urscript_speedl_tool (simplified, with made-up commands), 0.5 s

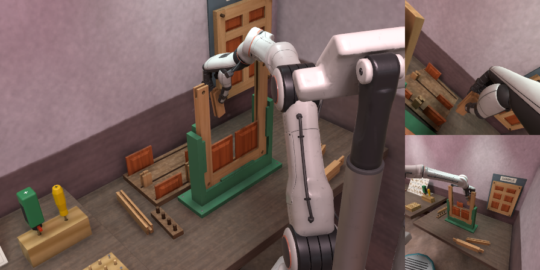R 8 818 1480, -6 98 18, -73 -16 67, 20, tips 20 50 178, 30 91 181, 5 92 181, -14 57 94, -31 55 85. Base. Camera 1133, -3 55 83, 100 5 0

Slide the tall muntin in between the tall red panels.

speedl(in_tool([0.058, -0.170, -0.068, 0.00, 0.12, 0.11]), a=5)
rq_move(246)
set_thumb([0.000, 0.000, 0.000])
set_index([0.000, 0.000, 0.000])
set_middle([0.000, 0.000, 0.000])
set_ring([0.000, 0.000, 0.000])
set_little([0.000, 0.000, 0.000])
set_base([0.000, 0.000, 0.000])
